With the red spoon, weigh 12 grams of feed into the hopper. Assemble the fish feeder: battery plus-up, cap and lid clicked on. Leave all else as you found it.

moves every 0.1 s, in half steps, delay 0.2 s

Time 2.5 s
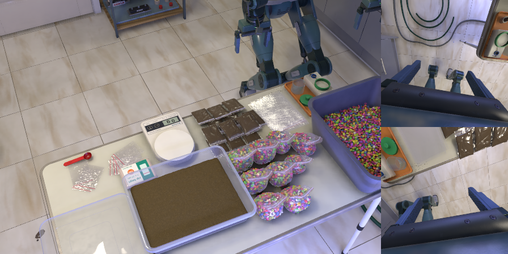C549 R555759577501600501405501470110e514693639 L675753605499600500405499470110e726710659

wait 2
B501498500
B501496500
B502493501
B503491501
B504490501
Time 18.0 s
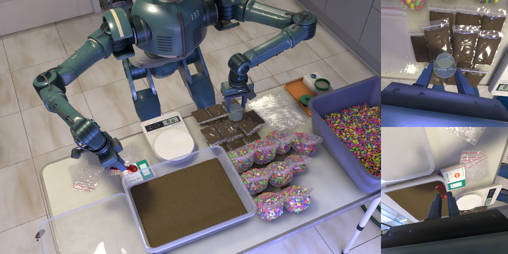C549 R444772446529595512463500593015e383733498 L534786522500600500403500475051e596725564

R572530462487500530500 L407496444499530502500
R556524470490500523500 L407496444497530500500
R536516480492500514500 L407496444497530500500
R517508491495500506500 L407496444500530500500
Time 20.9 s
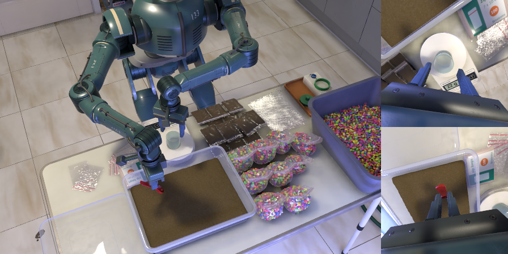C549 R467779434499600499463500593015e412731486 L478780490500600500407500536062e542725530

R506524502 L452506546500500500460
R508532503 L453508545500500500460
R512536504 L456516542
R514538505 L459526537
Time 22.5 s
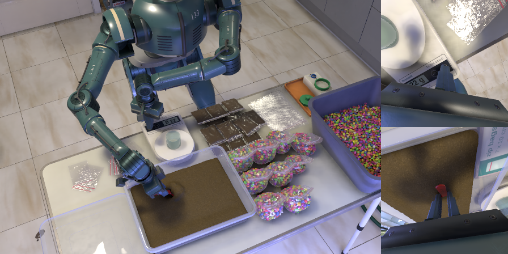C549 R474793438536592515463499593015e408744488 L456797511500600500407500536000e528732529

R502480501515500461500 L508450499497500500500
R502470501509500474500 L517438498496500502540
R502462501507500480500 L541444499488500506540
R500460500509500482500 L569460495480500507540
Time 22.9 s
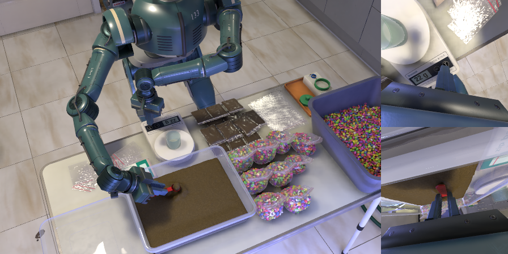C549 R474790437569567527463500593015e405751491 L457790511500600498407500536000e529729529

R500466500507500485500 L588472494474500511540
R502478501503500490500 L595474494472500511540
R500490500502500494500 L595476494472500511540
L586478496476500509500
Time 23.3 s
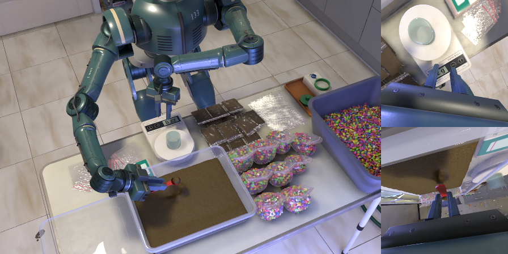C549 R475782437577557530463500593015e405750491 L472781510493598483407500536033e546722531

L564484496482500507500
L540490498489500504500
L518496499
hold
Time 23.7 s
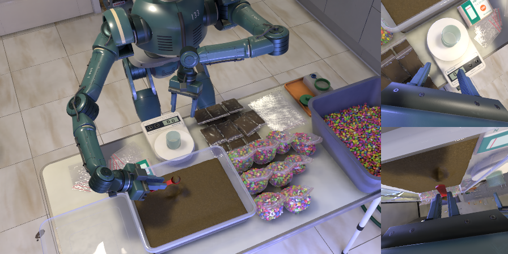C549 R475781437578555531463500593015e405751491 L488777509487593466407500536068e568720539

L500500500500500500500
hold
R500498503
R499494517
R499490534e456500514
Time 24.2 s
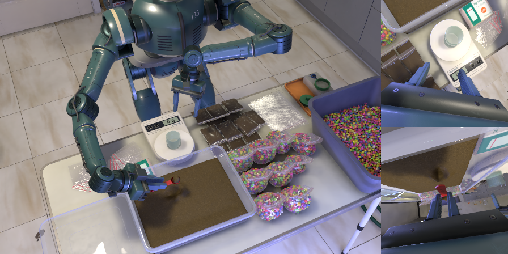C549 R475781437578555531463500593015e405751491 L490776509486593465407500536068e571720541

R496484558
R495480579498498499500
R494482586495494496500
R494490586492492494500
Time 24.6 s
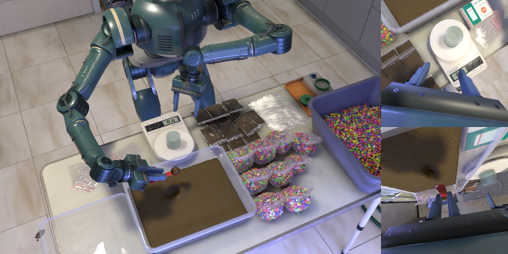C549 R474779447577555530463501593015e396751494 L490777509486593465407500536068e571719541

R496498585489490492500
R496502585487488490500
R496502585486488489500
R497502583486488489500
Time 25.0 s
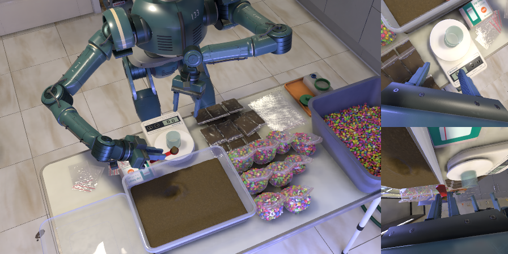C549 R473777465578554531458509590015e381751503 L490777509486593465407500536068e571719541

R498502569483486489500
R500504550477482485500
R504504521459472474500
R508504499441462465500
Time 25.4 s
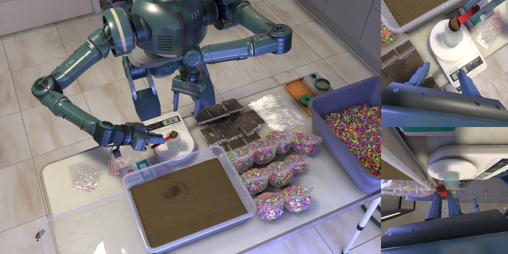C549 R472777481580552532451524584015e371750512 L490776509486593465407500536068e571719541

R511502489429456458500e510526500
R511496489421456452500e513528500
R512490491418456450500e510528503
R511488496415458450500e514534505
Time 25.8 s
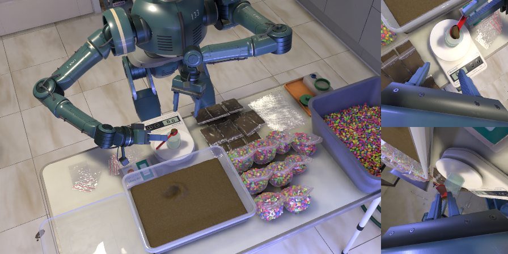C549 R474778482584543533446570547015e371753514 L490777509486593465407500536068e571719541

R508486499413462449500e511536508
R506484502412464448500
R502484507410468449500
R500484510410470449500
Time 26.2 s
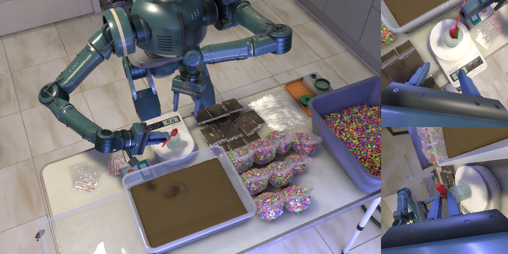C549 R476775481589531534475595480015e373760515 L490777509486593465407500536068e571720541

R499488512415474450500
R499490512424480455500
R497494510443486466500
R497496508463490479500
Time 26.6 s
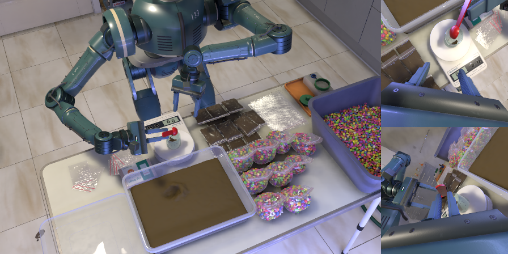C549 R475772483591520536516565425015e376768518 L490776509486593465407500536068e571720541

R498498503483496489500e502504504
R500500500495498496500
R500500500498500499500
hold
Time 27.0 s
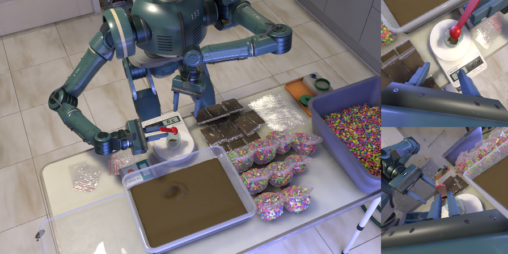C549 R475771484592515537527542414015e377773521 L490776509486593465407500536068e571720541

R500500500
hold
hold
hold
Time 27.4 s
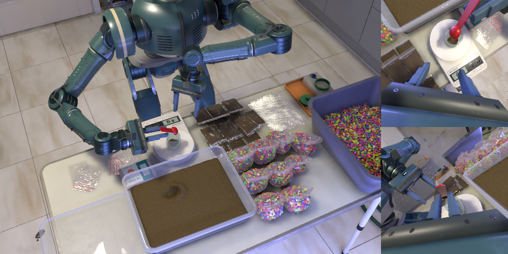C549 R475771484592515537528542413015e377773521 L490777509486593465407500536068e571720541

hold
hold
R501500498508504509500
R502500497520508520500
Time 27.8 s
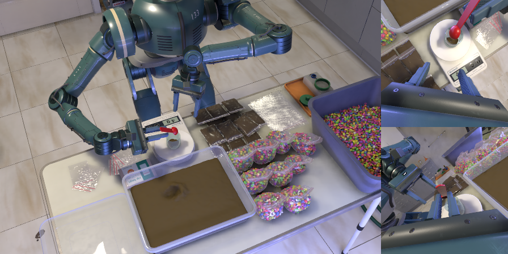C549 R475771484592515537528542413015e377773521 L490777509486593465407500536068e571720541

R505500494536514535500
R506502489551520549500
R504502485561528559500
R500502480566536565500
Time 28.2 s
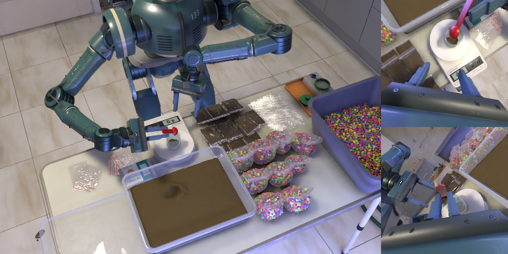C549 R475771483591523534516557420015e375768519 L490776509486593465407500536068e571719541

R493500467563548566500
R486498456556556565500
R484498452552560567500
R483496449552562567500
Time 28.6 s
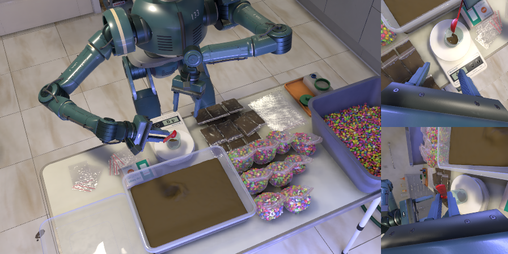C549 R475772477580553527458583462015e375757512 L490777509486593465407500536068e571719541

R482496448546566565500
R477498447540570563500e544462456
R476498449528578559500
R476498449519584557500
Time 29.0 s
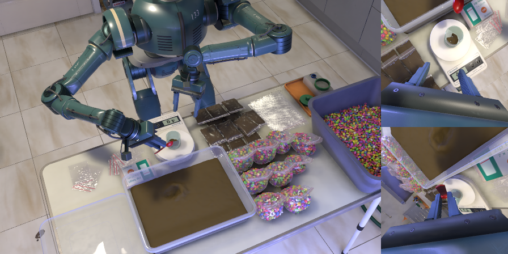C549 R472771467557580518418554518015e382749502 L490776509486593465407500536068e571719541

R477500447513586555500
R480504447512584554500
R485524451505570546500
R488546453499554537500
